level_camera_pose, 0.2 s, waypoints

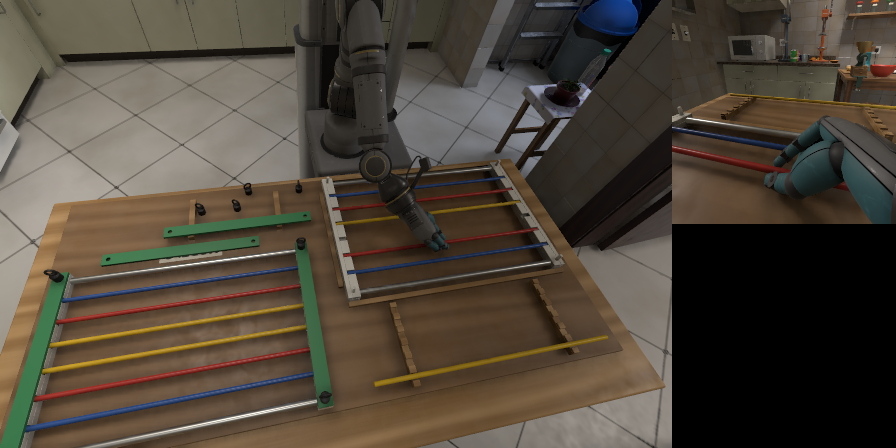R 264 584 377, 73 68 0, 9 -10 -99, 2, tips 13 28 105, 13 51 106, 5 34 60. Base. Camera 612, 5 82 58, 100 -6 0
R566646344573568500509490401002t500500500i500500500m500500500 B500500500

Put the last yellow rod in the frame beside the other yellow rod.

R566639343574568500509490401006t500498500i499504500
